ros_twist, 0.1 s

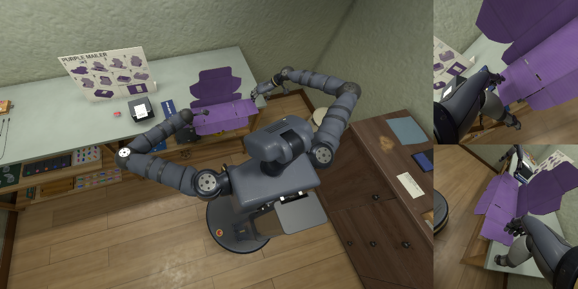R 554 -229 860, 0 0 -100, 21 98 0, 62, tips 15 8 124, 21 85 126, 4 86 125, -12 86 122, -28 88 109. L 514 224 848, -5 0 -100, -100 0 5, 96, tips 15 12 123, 21 -106 124, 3 -107 125, -13 -107 121, -28 -104 102. Base. Camera -113 254 1810, 42 -14 -90, -27 -96 2

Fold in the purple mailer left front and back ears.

right_twist: {linear: {x: 0.011, y: 0.065, z: -0.006}, angular: {x: 0.00, y: 0.00, z: 0.13}}
right_gripper: {position: 0.062}
right_thumb: {thumb_x: 0.000, thumb_y: 0.000, thumb_z: 0.000}
right_index: {index_x: 0.000, index_y: 0.000, index_z: 0.000}
right_middle: {middle_x: 0.000, middle_y: 0.000, middle_z: 0.000}
right_ring: {ring_x: 0.000, ring_y: 0.000, ring_z: 0.000}
right_little: {little_x: 0.000, little_y: 0.000, little_z: 0.000}
left_twist: {linear: {x: -0.026, y: -0.073, z: 0.005}, angular: {x: 0.00, y: -0.29, z: -0.06}}
left_gripper: {position: 0.096}
left_thumb: {thumb_x: 0.003, thumb_y: -0.028, thumb_z: 0.002}
left_index: {index_x: -0.001, index_y: 0.060, index_z: 0.012}
left_middle: {middle_x: 0.005, middle_y: 0.040, middle_z: 0.000}
left_ring: {ring_x: 0.000, ring_y: 0.040, ring_z: 0.001}
left_little: {little_x: 0.000, little_y: 0.025, little_z: 0.015}
cmd_vel: {linear: {x: 0.000, y: 0.000}, angular: {z: 0.00}}
